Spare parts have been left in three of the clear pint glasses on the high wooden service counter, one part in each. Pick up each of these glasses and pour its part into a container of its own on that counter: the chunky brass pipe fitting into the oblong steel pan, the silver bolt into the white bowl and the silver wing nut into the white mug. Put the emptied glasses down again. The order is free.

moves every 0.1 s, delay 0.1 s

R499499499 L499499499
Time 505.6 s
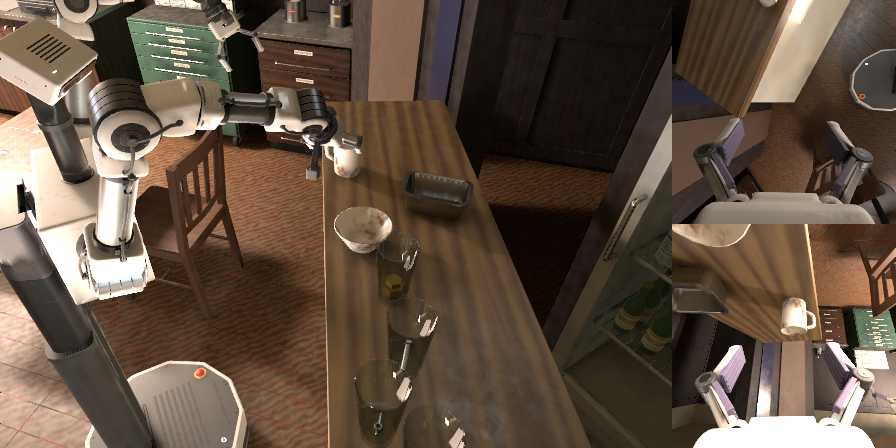C541 R502648487524574563404507528096e420592416 L437643591547586482418535455096e342593561

R503500491496498499500
R509501479490495498500
R513501469484492496500
R513500467481490496500
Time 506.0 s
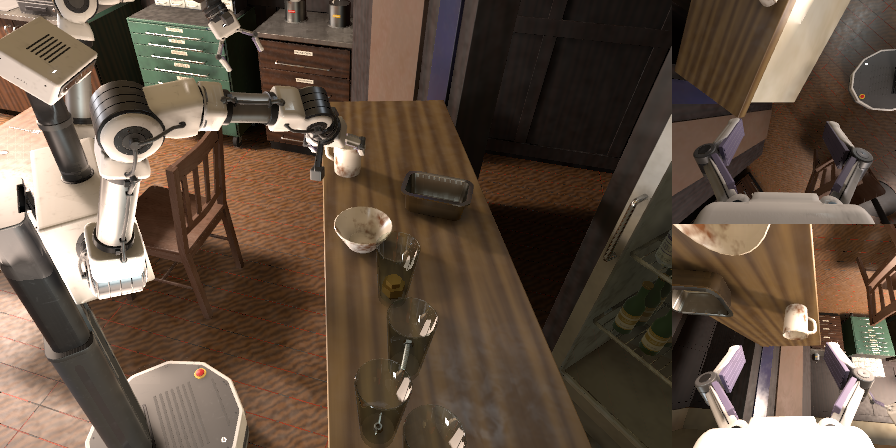C541 R505649481523579557403512522096e423593414 L437643591547586482418535455096e342593561

R511499469480490495500
R509498472480490495500
R507497474480490495500
R506497475479490495500
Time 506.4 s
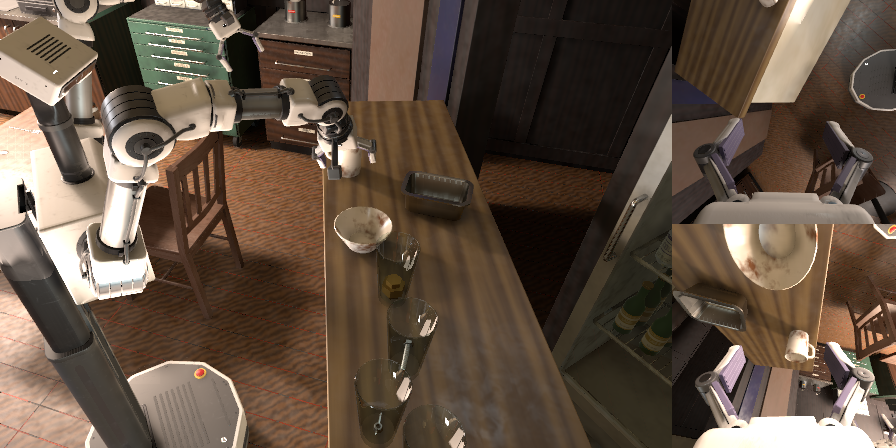C541 R509649470521590539402521505096e425594415 L437643590547586482418535455096e342593561

R505497475479491495500
R505497475479491495500
R504497475479490496500
R503497476479490496500
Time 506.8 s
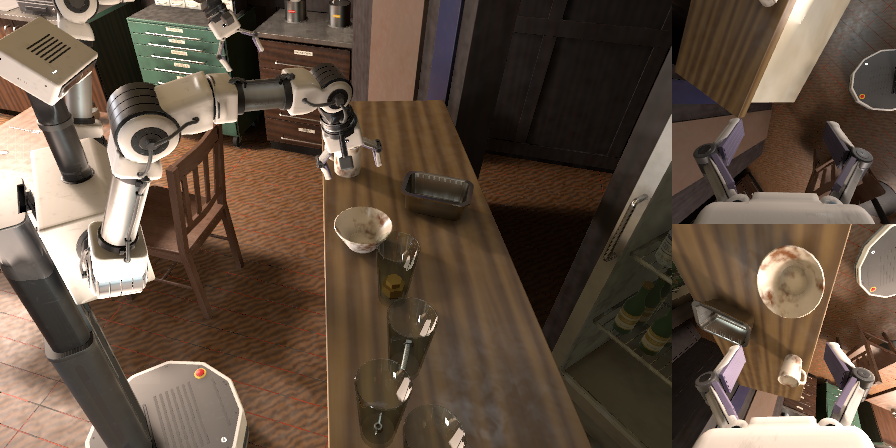C541 R511648461523596517404525487096e426595418 L437643591547586482418535455096e342593561

R503496476479490496500
R503496476479490495500
R503496475479490496500
R502497475479490496500
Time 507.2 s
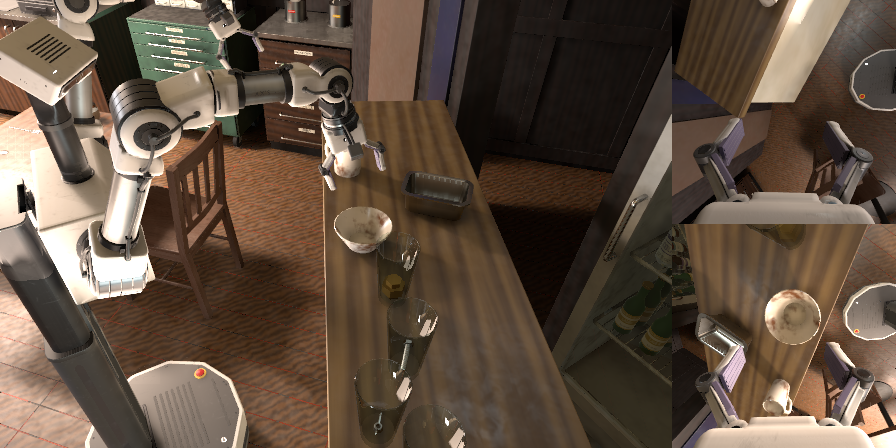C541 R513647452527596496408524468096e426594421 L437643591547586482418535455096e342593561

R503497474479491496500
R503497474479491495500
R504498474479491496500
R504499474479490496500
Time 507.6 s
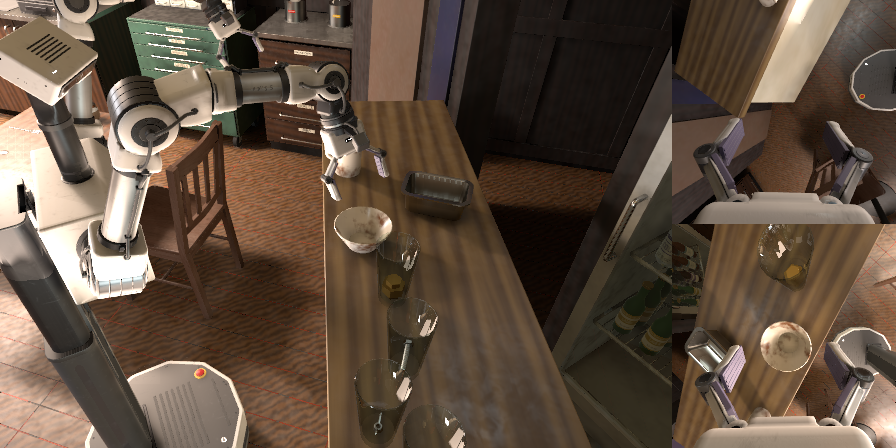C541 R514646443534591475414518452096e424594422 L437643591547586482418535455096e342593561

R505501473479490496500
R506503472480490496500
R508507471480491496500
R511512472482491497500
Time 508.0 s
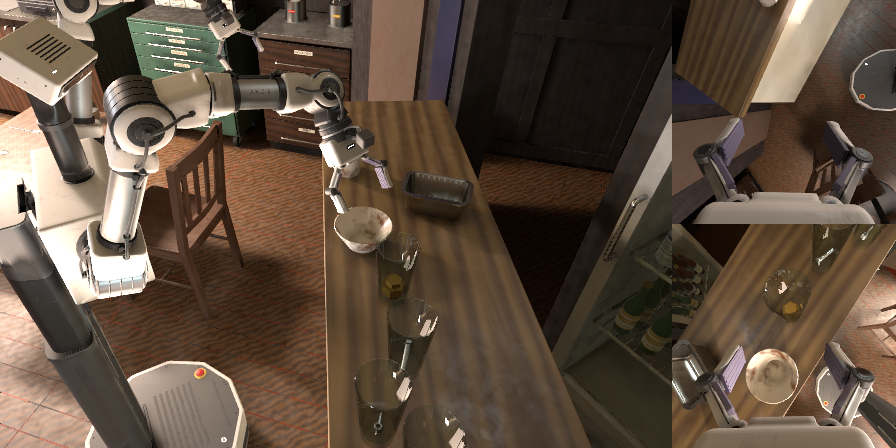C541 R517647433542580458422508438096e424593420 L437643591547586482418535455096e342593561

R511515477485493497500
R509514484490495498500
R505510491494498499500
hold
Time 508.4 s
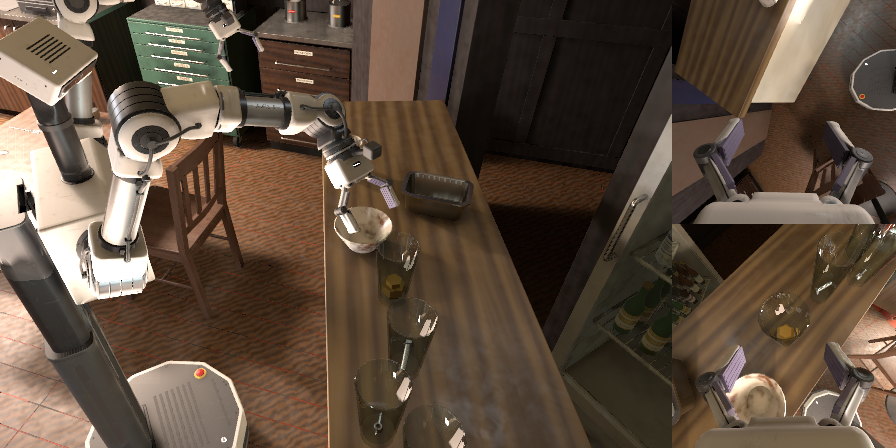C541 R521652426547572449426500432096e427595418 L437643590547586482418535455096e342593561

R499500499
hold
hold
hold
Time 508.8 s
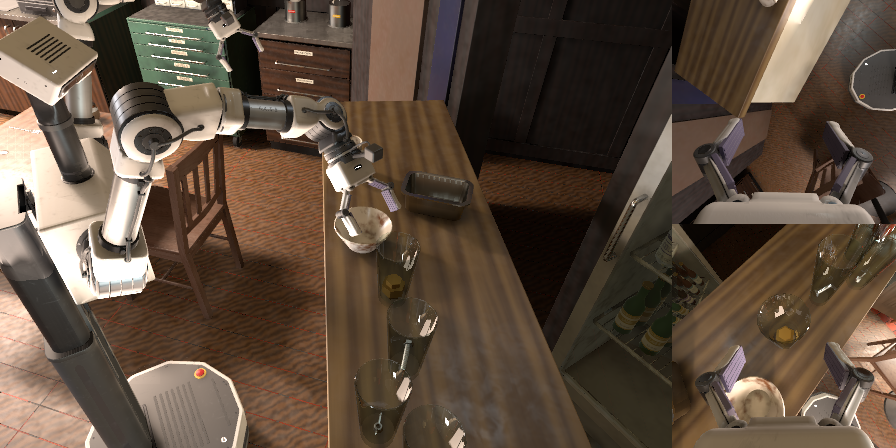C541 R521653426547572449426500432096e427595418 L437643591547586482418535455096e342593561

hold
R498499499
R498499498
hold
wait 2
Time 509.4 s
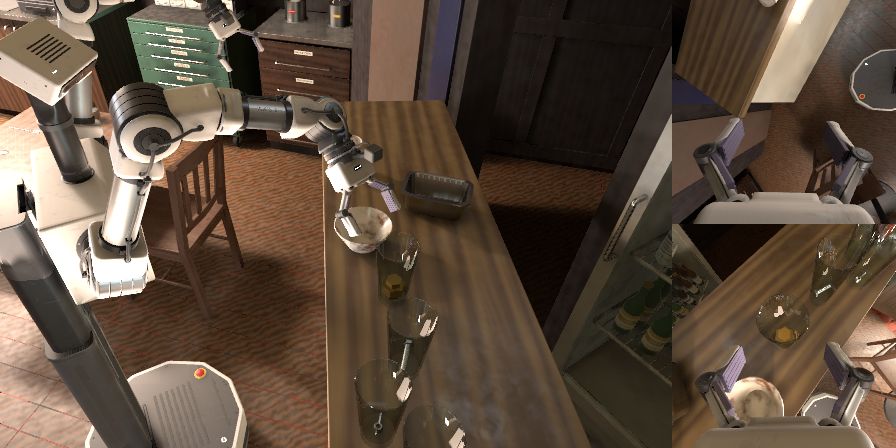C541 R521652425547572449426500432096e427595418 L437643590547586482418535455096e342593561

R500501498
R506512491
R513524483
R518534477
R519535476
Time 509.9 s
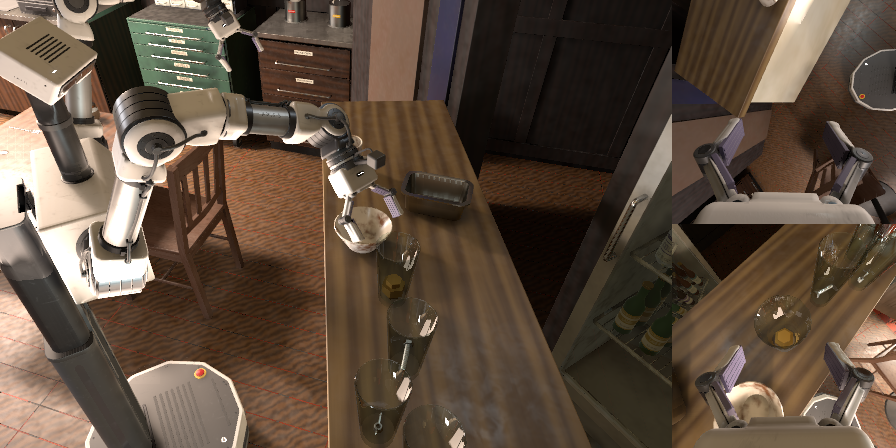C541 R524658422547572449426500432096e432598413 L437643591547586482418535455096e342593561

R516529480
R511521485
R506512491
R502507496
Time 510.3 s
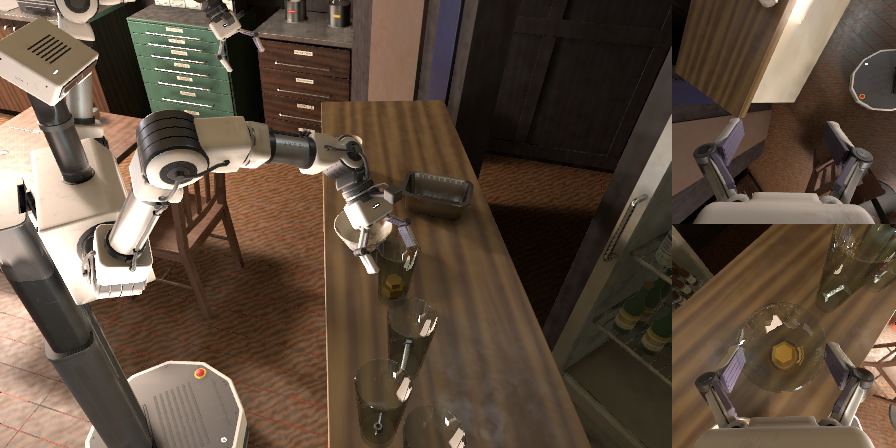C541 R530669415546572449426500433096e439602408 L437643590547586482418535455096e342593561

R500502499
hold
hold
hold
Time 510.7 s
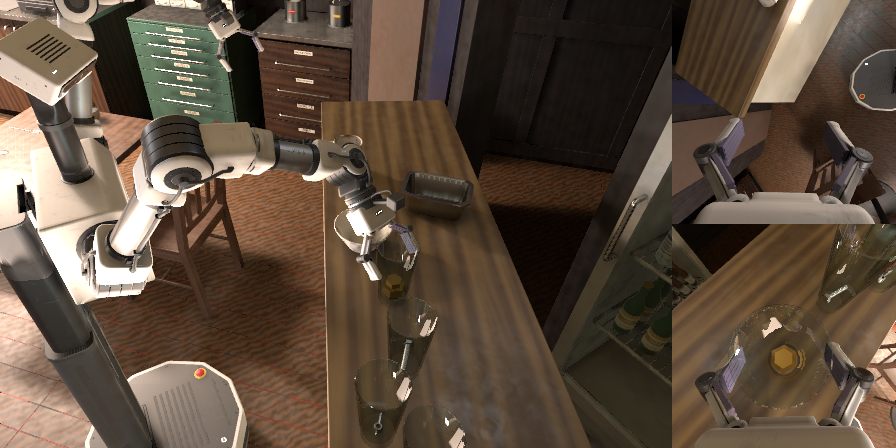C541 R531670414547572449426500432096e440603407 L437643590547586482418535455096e342593561

hold
hold
hold
R497498500
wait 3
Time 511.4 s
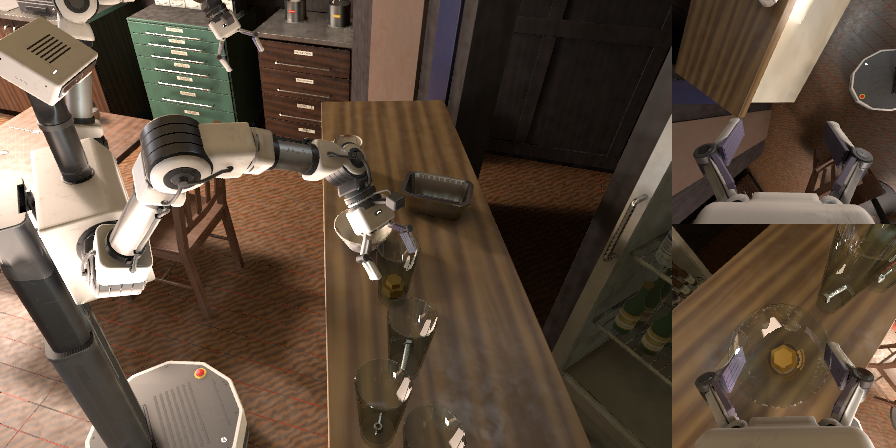C541 R531670414547572449426500432096e439602407 L437643590547586482418535455096e342593561

R499499500500500500460
R499499500500500500460
R499499500500500500460
R498499500500500500460
R498498499500499500490
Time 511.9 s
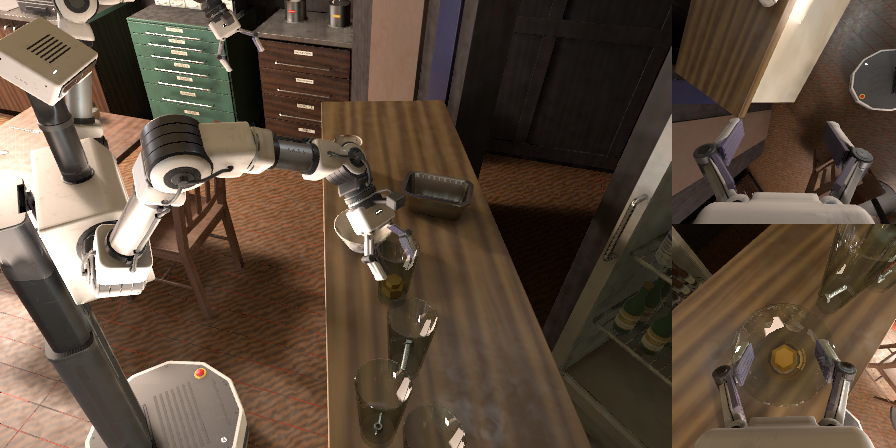C541 R531670414547572449426500432078e439602408 L437643591547586482418535455096e342593561

R499490500500498499490
R501481502500497500490
R508473512498492502500
R515472523496488504500
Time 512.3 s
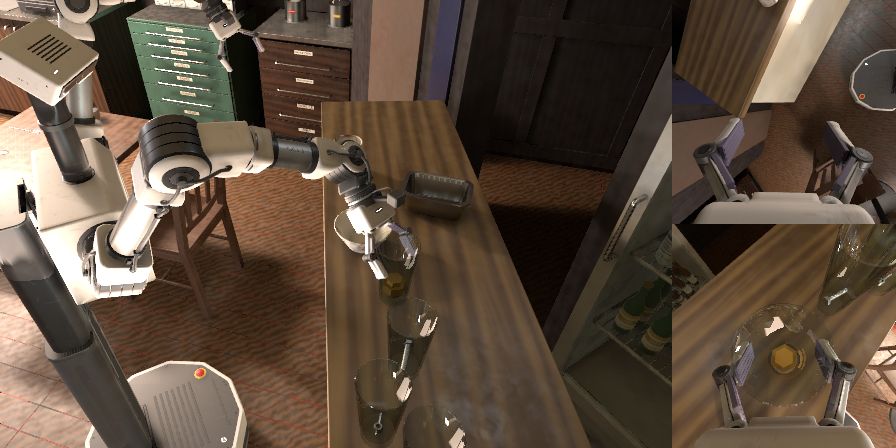C541 R532666414548572450428499430078e438601408 L437643590547586482418535455096e342593561

R520478531493485506500
R522485534490484508500
R522491532488484509500
R522493530488483509500
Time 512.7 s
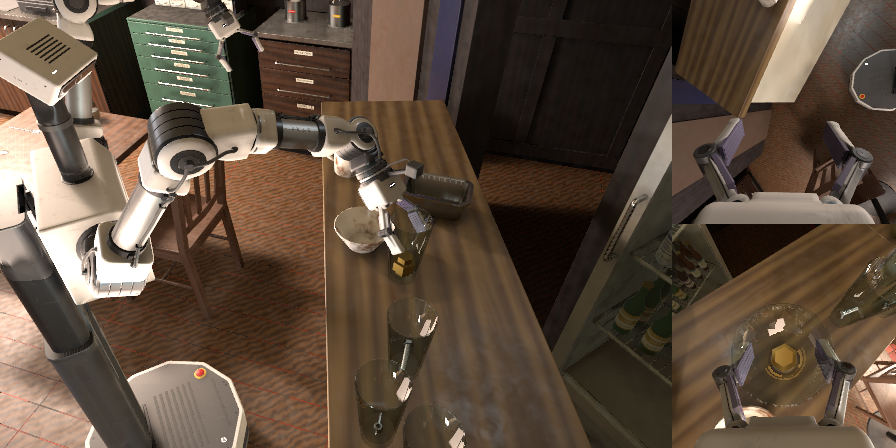C541 R539659425550572452443486419078e442603421 L437643591547586482418535455096e342593561

R520494529488483508500
R519495528487483507500
R518496528486484506500
R518497527486484506500
